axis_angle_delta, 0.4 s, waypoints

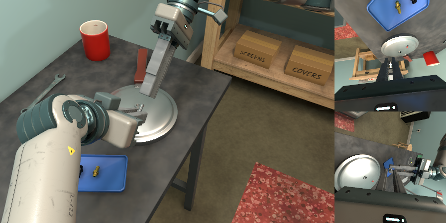R 654 -51 139, 0 76 -66, 0 66 76, 20. L 656 -3 106, 0 -76 -65, 100 0 0, 13. Camera 400 364 599, 31 -61 -73, -88 -47 2

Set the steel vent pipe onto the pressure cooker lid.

right position: 0.0 2.5 -1.9
left position: 0.0 0.0 0.0; rotation: 0.58 -0.38 -0.72 0.1; gripper: 0.0
